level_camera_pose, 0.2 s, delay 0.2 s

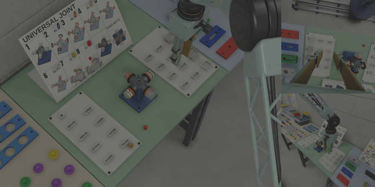R 192 1204 894, -1 100 -2, -67 -2 -74, 50. Base. Camera 1359, 3 86 51, 100 -3 0
R548801473499600498433498426050 B500500500

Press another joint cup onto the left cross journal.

R564815494500600500432500426050
